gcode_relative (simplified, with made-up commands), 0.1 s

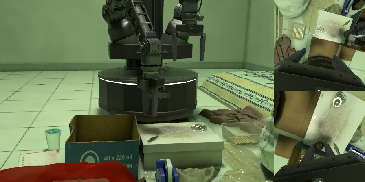R 575 -82 175, 1 0 -100, 81 58 1, 36. L 448 106 381, 0 0 -100, 0 -100 0, 110. Camera 1707 -280 511, -97 12 -21, 12 99 1

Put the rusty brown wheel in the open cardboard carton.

T1 G91 G1 X7.6 Y-21.4 Z2.7 A0.1 B-0.2 C0.7 S26.2
